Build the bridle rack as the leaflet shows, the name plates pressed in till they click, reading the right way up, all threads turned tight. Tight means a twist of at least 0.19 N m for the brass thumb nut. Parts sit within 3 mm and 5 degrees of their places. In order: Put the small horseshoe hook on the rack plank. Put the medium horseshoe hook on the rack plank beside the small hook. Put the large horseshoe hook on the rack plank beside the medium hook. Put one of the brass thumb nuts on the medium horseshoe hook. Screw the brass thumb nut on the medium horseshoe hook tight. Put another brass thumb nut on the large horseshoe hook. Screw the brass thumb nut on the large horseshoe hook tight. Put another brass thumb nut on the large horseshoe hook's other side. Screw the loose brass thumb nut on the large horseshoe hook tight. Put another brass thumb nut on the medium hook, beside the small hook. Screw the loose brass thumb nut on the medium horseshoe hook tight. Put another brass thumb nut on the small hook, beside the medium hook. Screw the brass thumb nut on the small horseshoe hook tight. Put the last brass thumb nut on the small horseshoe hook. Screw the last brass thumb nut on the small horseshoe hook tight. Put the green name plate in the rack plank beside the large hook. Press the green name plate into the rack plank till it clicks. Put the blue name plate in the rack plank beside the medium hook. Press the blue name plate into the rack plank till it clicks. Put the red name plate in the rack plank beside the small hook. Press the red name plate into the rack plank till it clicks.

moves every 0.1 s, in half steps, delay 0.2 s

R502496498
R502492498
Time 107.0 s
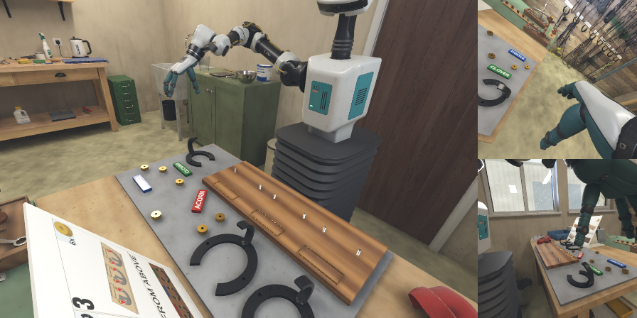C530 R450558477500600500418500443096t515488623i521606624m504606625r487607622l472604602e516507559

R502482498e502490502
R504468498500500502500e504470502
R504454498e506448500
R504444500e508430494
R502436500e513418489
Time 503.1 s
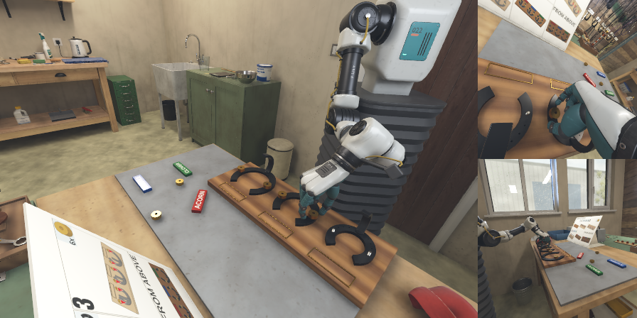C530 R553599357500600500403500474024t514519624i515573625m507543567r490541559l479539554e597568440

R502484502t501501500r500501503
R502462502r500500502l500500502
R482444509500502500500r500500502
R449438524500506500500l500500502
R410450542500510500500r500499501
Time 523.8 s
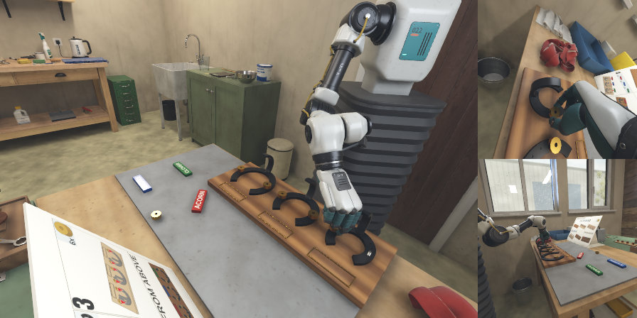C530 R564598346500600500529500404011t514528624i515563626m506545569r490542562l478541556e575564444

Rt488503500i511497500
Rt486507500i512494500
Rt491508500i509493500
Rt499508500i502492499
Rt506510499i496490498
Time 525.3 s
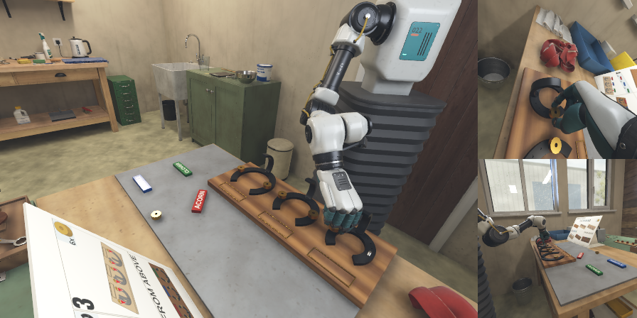C530 R564598346500600500529500404008t508530624i521561626m506545569r490542562l478541556e575564444

Rt503500500i498500500
Rt502497500i499503500
Rt500496500i500503500
Rt496498499i504502499
Rt490501500i509499500
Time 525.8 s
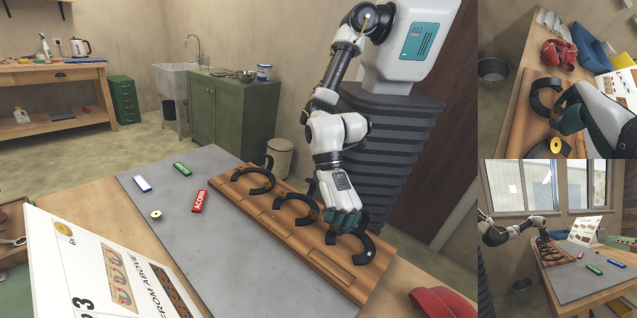C530 R564598346500600500529500404012t514527624i516564626m506545569r490542562l478541556e575564444

Rt487505500i513495500
Rt488507500i511493500
Rt496508499i505492499
Rt503509499i498491498
Rt508510499i494490498
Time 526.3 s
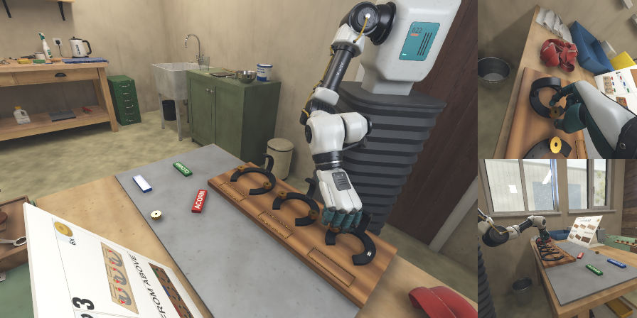C530 R564598346500600500529500404007t499530624i530560626m506545569r490542562l478541556e575564444

Rt509506500i494492498
hold
Rt508506499i495493497
Rt509506499i495493497
Rt510506499i494494497
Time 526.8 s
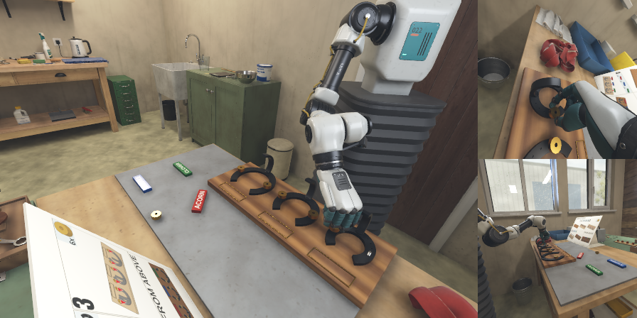C530 R564598346500600500529500404002t502534624i527557626m506545569r490542562l478541556e575564444

Rt511506498i494493497
Rt512507498i495492497
Rt511509497i495491497
Rt510510497
Rt505500499i497500499
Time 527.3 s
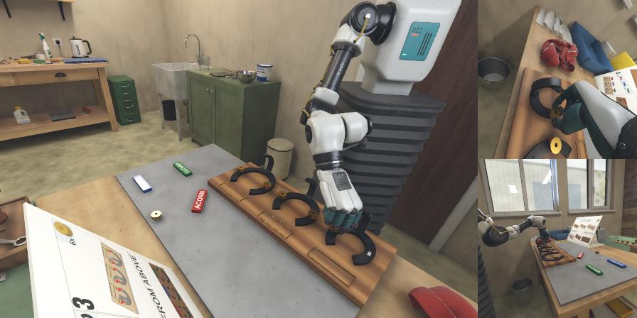C530 R564598346500600500529500404008t508530624i520561626m506545569r490542562l478541556e575564444

Rt502498499i499502499
Rt501496500i500504500
Rt498497500i502502500
Rt492499500i507500500
Rt487504500i511496500
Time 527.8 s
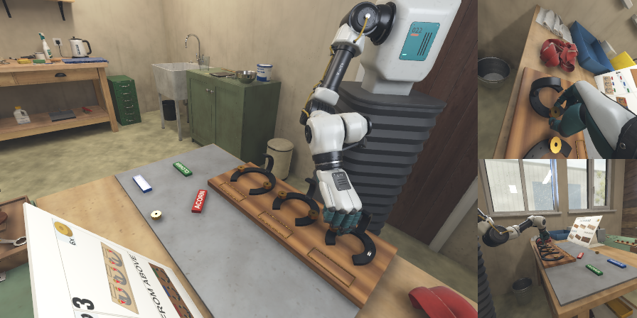C530 R564598346500600500529500404014t514526624i516565626m506545569r490542562l478541556e575564444

Rt487507500i513493500
Rt493508500i508493499
Rt500509500i501492499
Rt506510500i495490498
Rt508510499i493490497
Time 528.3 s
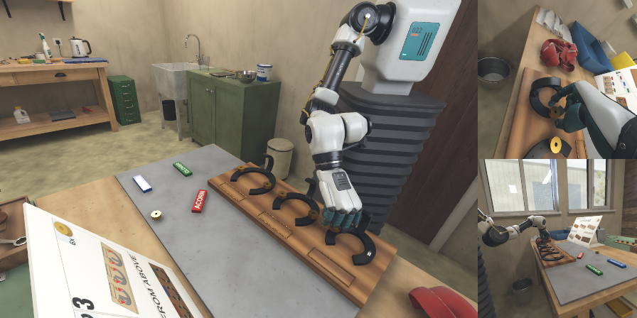C530 R564598346500600500529500404005t500532624i530559625m506545569r490542562l478541556e575564444

Rt509506500i495492498
Rt509505499i495493497
Rt509505499i495493497
Rt510506498i494493497
Rt511506498i495493497
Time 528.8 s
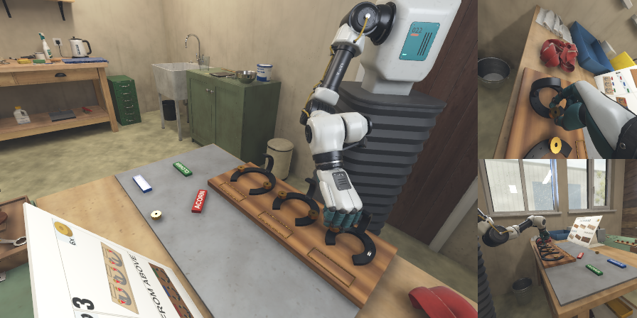C530 R564598346500600500529500404003t503534624i526558626m506545569r490542562l478541556e575564444

Rt511507498i494492497
Rt511509497
Rt510510497i496491496
Ri498490497
R502498502t503499499i498501499
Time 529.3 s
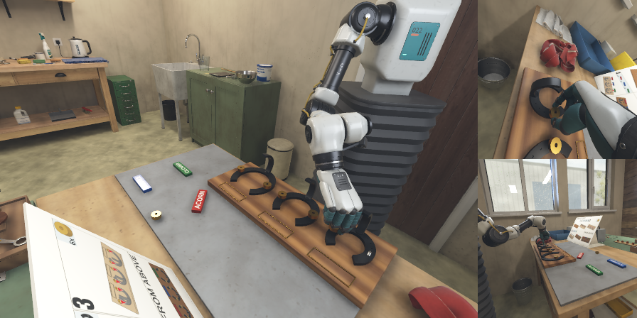C530 R564598346500600500529500404010t510529624i518562626m506545569r490542562l478541556e575564444

Rt501496500i499504500
Ri501503500
Rt495498500i505501500
Rt489502500i510498500
Rt486506500i512494500
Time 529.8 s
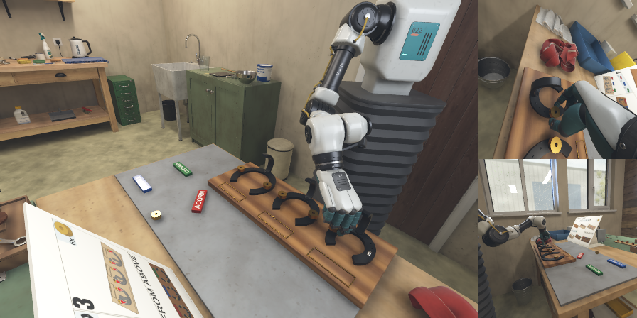C530 R564599346500600500529500404015t513525624i516566626m506545569r490542562l478541556e575564444

Rt490508500i510493500
Rt497508500i503492499
Rt504509499i497491498
Rt508510499i494490497
Rt509506500i495492498
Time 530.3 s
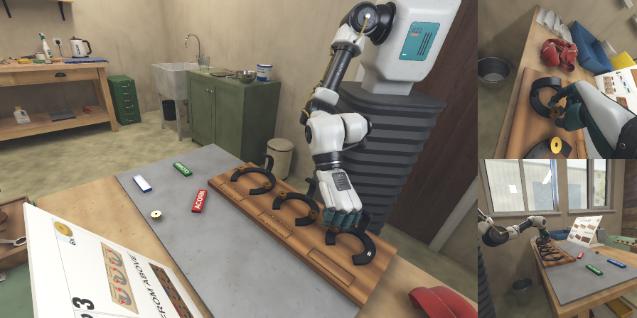C530 R564599346500600500529500404003t500533624i530557626m506545569r490542562l478541556e575564444

hold
Rt509506499i495493497
Rt510506499i495494497
Rt511506498i494494497
Rt511507498i494493497
Rt511508497i494492496
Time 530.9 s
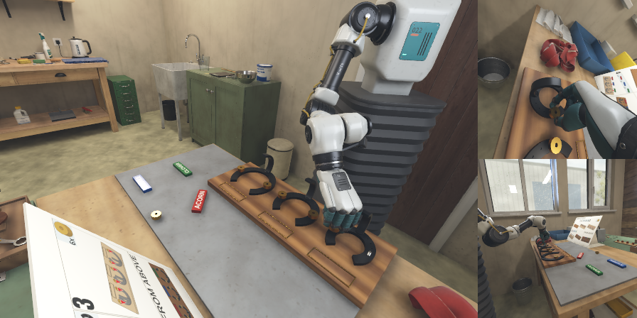C530 R564599346500600500529500404004t503533624i525558626m506545569r490542562l478541556e575564444

Rt511509497i495491496
Ri497490497
Rt504500500i497500500
Rt502497500i499503500
Rt501496499i500503499
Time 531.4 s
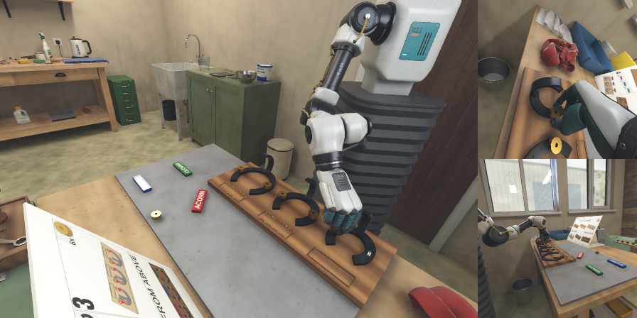C530 R564599346500600500529500404010t511529624i517562626m506545569r490542562l478541556e575564444

Rt497497499i503502499
Rt492500500i509499500
Rt487505500i512496500
Rt487508500i512493500
Rt494508500i506493500
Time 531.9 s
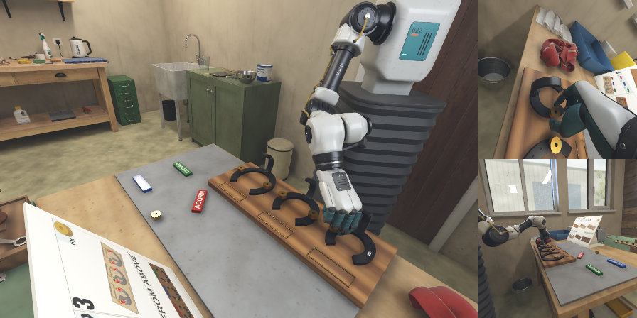C530 R564599346500600500529500404015t510525624i519566625m506545569r490542562l478541556e575564444

Rt501509500i499492499
Rt507510500i494490498
Rt508509499i494490497
Rt509506500i496493498
Rt509505499i496493497
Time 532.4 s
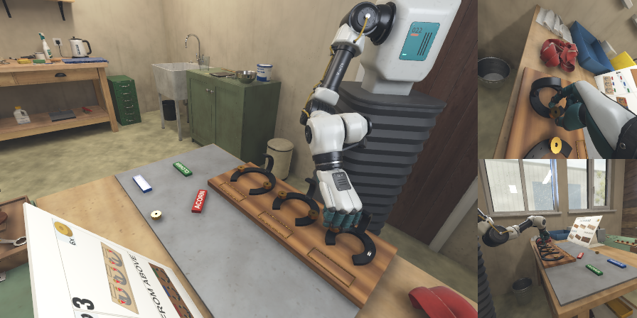C530 R564599346500600500529500404001t501535624i528557626m506545569r490542562l478541556e575564444

Rt510505499i495493497
Rt510505498i494493497
Rt511506498i494493497
Rt511507498i494492497
Rt511509498i495492497
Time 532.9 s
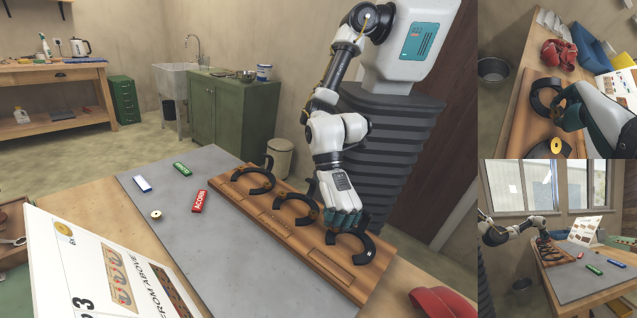C530 R564599346500600500529500404005t504532624i524559626m506545569r490542562l478541556e575564444

Rt510510497
Ri498490497
Rt503499499i498502499
Rt502496499i499504499
Rt499496500i501503500
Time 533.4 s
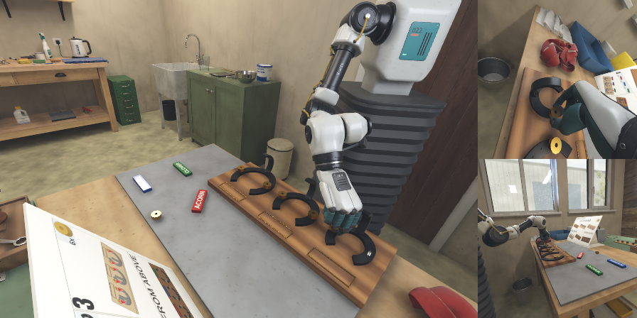C530 R564599346500600500529500404010t513529624i516562626m506545569r490542562l478541556e575564444

Rt494499500i506501500
Rt488503500i511497500
Rt487507500i513494500
Rt491508500i509493500
Rt498508500i502492499
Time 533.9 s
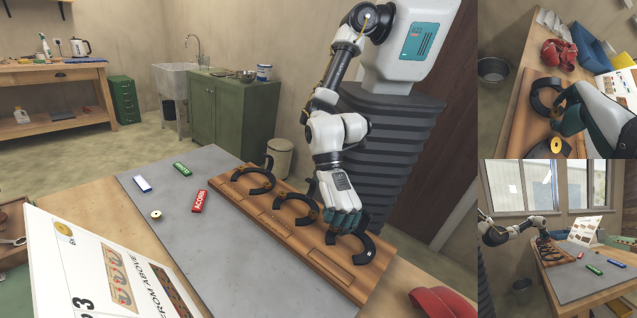C530 R564599346500600500529500404014t508526624i521565626m506545569r490542562l478541556e575564444

Rt505510500i496490498
Rt509510499i494489497
Rt509506500i495492498
Ri495493497
Rt509505499i495493497
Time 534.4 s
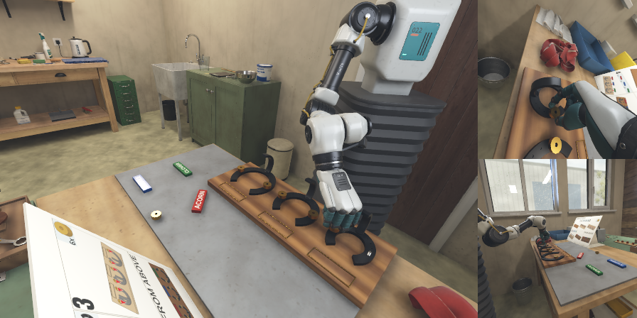C530 R564599346500600500529500404001t501535624i528556626m506545569r490542562l478541556e575564444

Rt510505498i494494497
Rt511506498i494493497
Rt511507498i494493497
Rt511508498i495492497
Rt511509497i496491496
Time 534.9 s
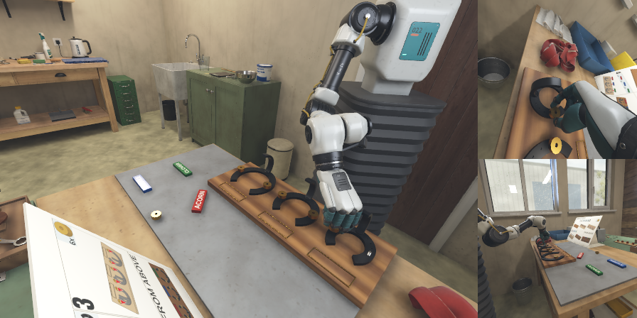C530 R564599346500600500529500404005t504532624i524559626m506545569r490542562l478541556e575564444

Ri497490497
Rt504500499i498500499
Rt501497500i499503500
Rt500496500i500504500
Rt496498500i504502500
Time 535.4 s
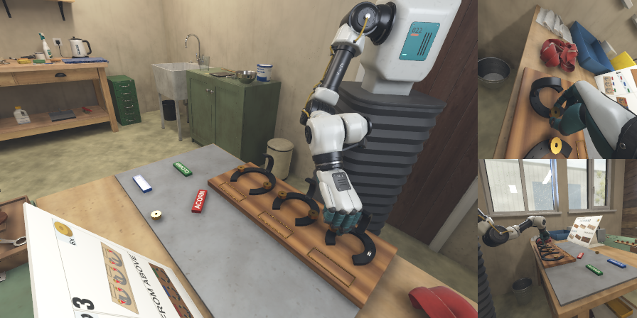C530 R564599346500600500529500404010t513528624i516563626m506545569r490542562l478541556e575564444

Rt491501500i510499500
Rt487505500i513495500
Rt488507500i511493500
Rt495508500i505492499
Rt503510499i498491498
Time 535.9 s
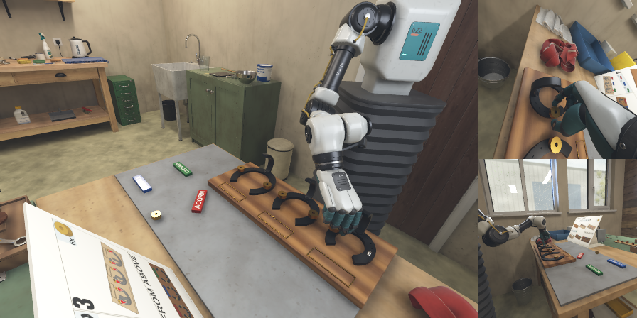C530 R564599346500600500529500404013t505527624i525564626m506545569r490542562l478541556e575564444

Rt508511499i494490497
Rt509506500i494492498
hold
Rt509506499i495493497
Rt510506499i495493497
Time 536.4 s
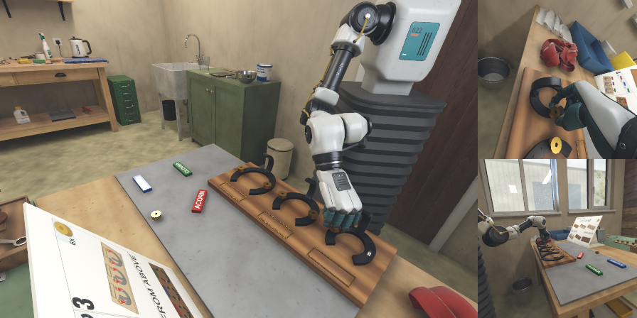C530 R564599346500600500529500404002t502534624i528557626m506545569r490542562l478541556e575564444

Rt511506498i495494497
Rt511507498i494493497
Rt511508498i494492497
Rt511509497
Rt510510497i497490497
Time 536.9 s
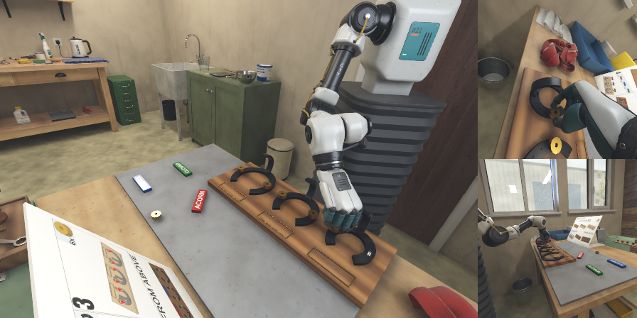C530 R564599346500600500529500404007t506531624i523560626m506545569r490542562l478541556e575564444

Rt505500499i497500499
Rt503498499i498502499
Rt501496499i499504499
Rt498497500i502503500
Rt492499500i507500500
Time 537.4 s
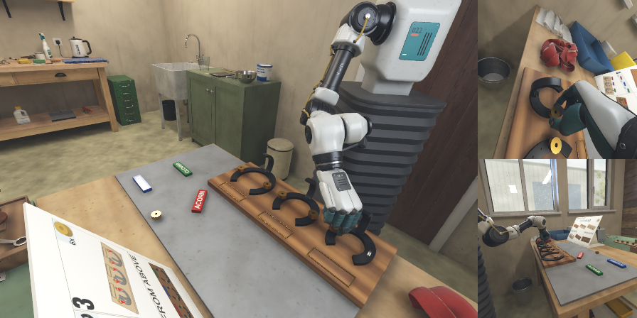C530 R564599346500600500529500404012t514527624i516564626m506545569r490542562l478541556e575564444

Rt488504500i512496500
Rt487508500i513493500
Rt492508500i507493500
Rt500509500i500492499
Rt506510500i495490498
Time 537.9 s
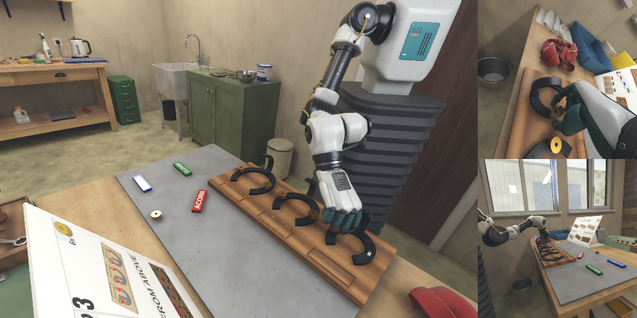C530 R564599346500600500529500404011t502528624i528562626m506545569r490542562l478541556e575564444

Rt508510499i494490497
Rt509506500i495493498
R502498502t509505499
Rt509505499i495493497
Rt510505498i495493497
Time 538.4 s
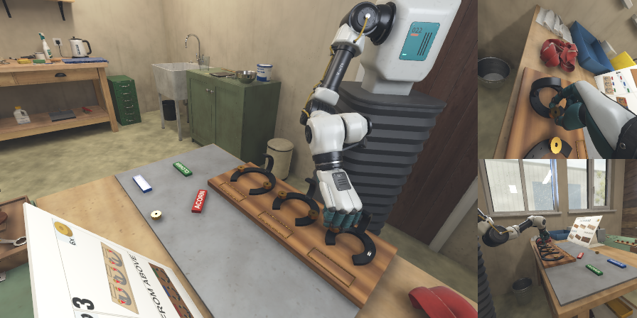C530 R564599346500600500529500404001t502535624i527557626m506545569r490542562l478541556e575564444

Rt511506498i494493497
Rt511507498i494493497
Rt511508498i494492497
Rt511509498
Rt509510497
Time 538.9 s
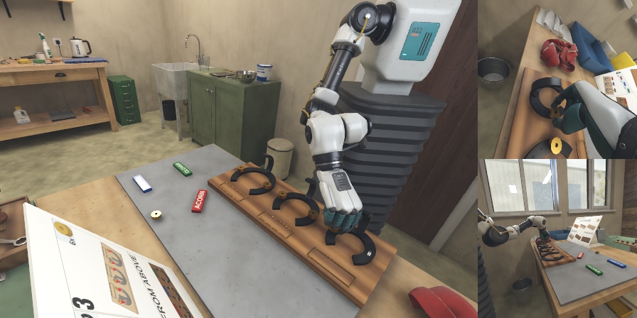C530 R564599346500600500529500404008t507530624i521561626m506545569r490542562l478541556e575564444

Rt503499499i498501499
Rt501496499i499504499
Rt500496500i501503500
Rt495498500i505501500
Rt489502500i510498500
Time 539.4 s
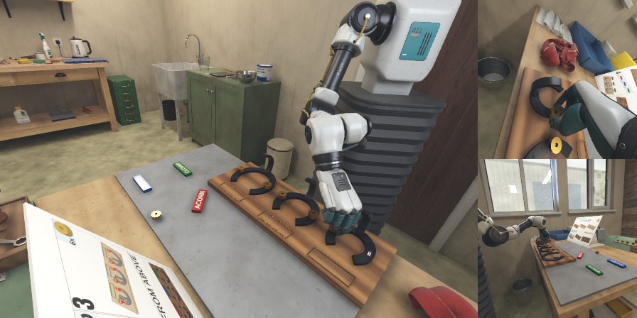C530 R564599346500600500529500404012t514527624i515564626m506545569r490542562l478541556e575564444

Rt486506500i512494500
Rt490508500i510492500
Rt497508500i504492499
Rt504510500i497491498
Rt508510499i494490497
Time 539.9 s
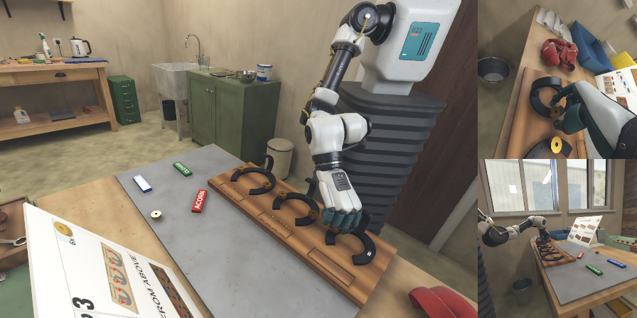C530 R564599346500600500529500404008t500530624i529561626m506545569r490542562l478541556e575565444

Rt509506500i494492498
Ri495493498
Rt509505499
Rt510506499i495493497
Rt511506498i495493497
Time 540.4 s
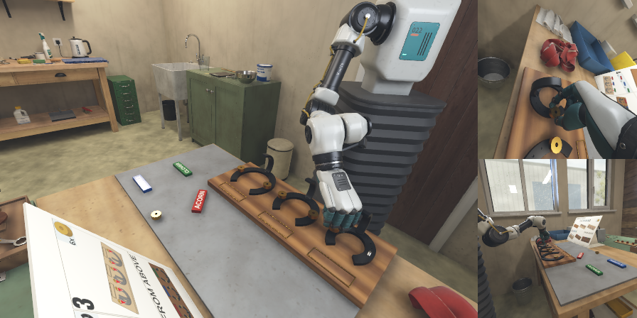C530 R564599346500600500529500404002t502534624i527557626m506545569r490542562l478541556e575565444

Rt511507498i494493497
Rt511508497i494492496
Rt511509497i495491496
hold
Rt504500500i498500500
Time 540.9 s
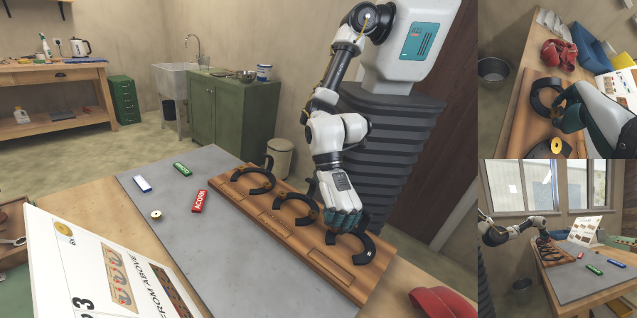C530 R564599346500600500529500404009t508530624i520562626m506545569r490542562l478541556e575564444

Rt502497500i499502500
Rt501496500i499503500
Rt497497499i503502499
Rt491500500i508499500
Rt487505500i512496500
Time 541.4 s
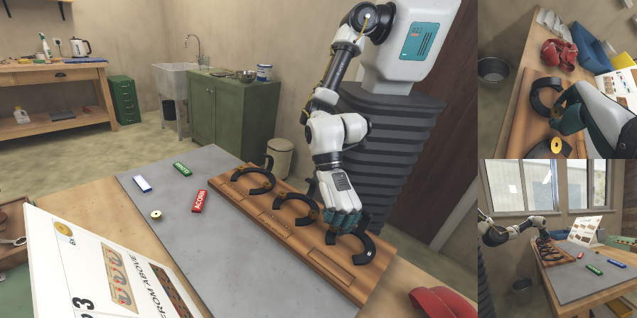C530 R564599346500600500529500404013t514527624i516565626m506545569r490542562l478541556e575564444

Rt487507500i511493500
Rt494508499i506493499
Rt501509499i499491498
Rt507510499i495490497
Rt508509499i494490497
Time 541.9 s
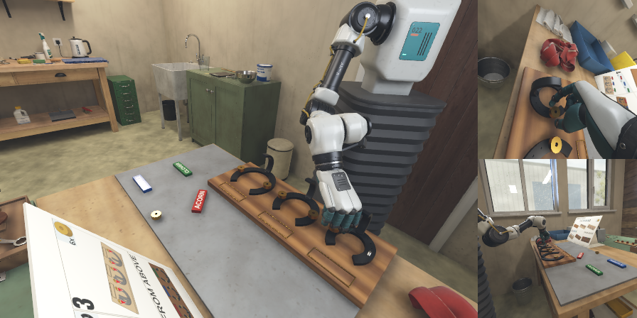C530 R564599346500600500529500404006t499531624i530559626m506545569r490542562l478541556e575564444

Rt509506500i495493498
Rt509505500
Rt509505499i495493497
Rt510505498i494493497
Rt511506498i494493497
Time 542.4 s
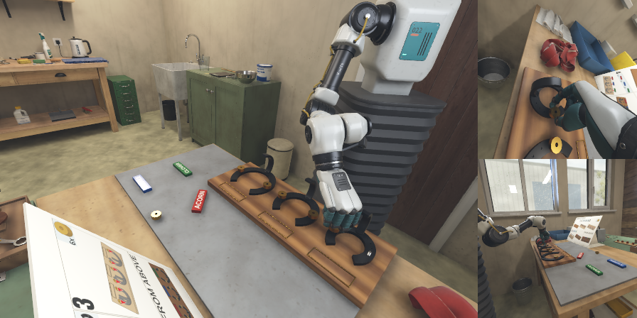C530 R564599346500600500529500404002t502534624i526558626m506545569r490542562l478541556e575564444

Rt512507498i495492497
Rt511509498i496491497
Ri496491497
Rt508510497
Rt503498499i498501499
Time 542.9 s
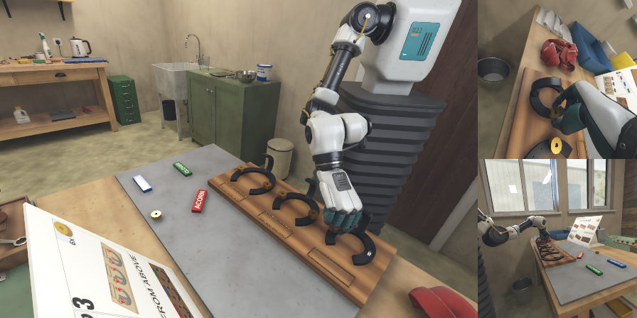C530 R564599346500600500529500404009t510529624i519562626m506545569r490542562l478541556e575564444

Rt502496499i500504499
Rt499496500i502503500
Rt493499500i506501500
Rt488503500i511497500
Rt486507500i512493500
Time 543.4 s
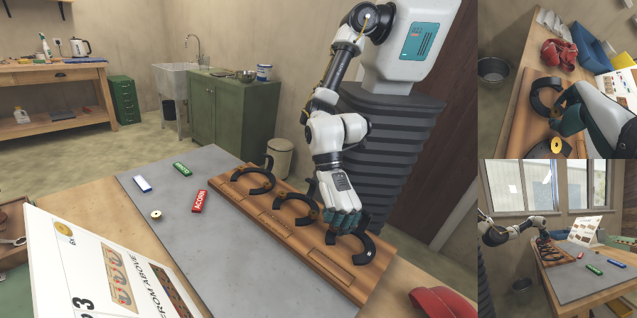C530 R564599346500600500529500404015t514526624i516566625m506545569r490542562l478541556e575564444

Rt491508500i508492500
Rt499508500i502492499
Rt506509500i496491498
Rt508510499i494490497
Rt509506500i495492498
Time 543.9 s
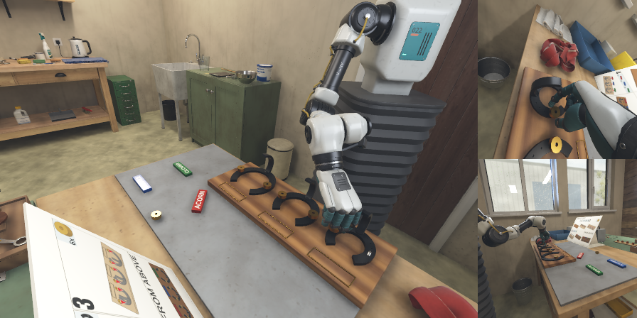C530 R564599346500600500529500404003t499533624i530558626m506545569r490542562l478541556e575565444

hold
Rt509505499i495493497
Rt510505498i494493496
Rt511506498i494493497
Rt511507498i494493497
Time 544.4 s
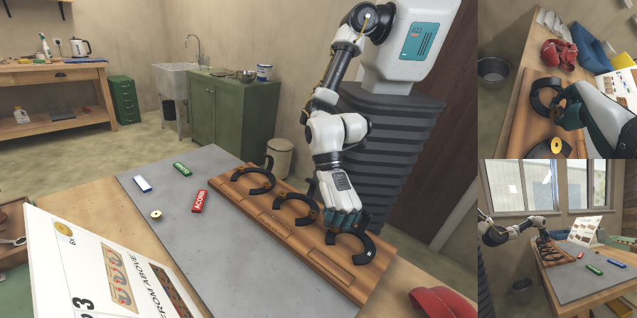C530 R564599346500600500529500404003t503533624i526558626m506545569r490542562l478541556e575564444

Rt511508498i494492497
Rt510509497
Rt509510497i497490497
Rt504499499i498500499
Rt502497500i499503500
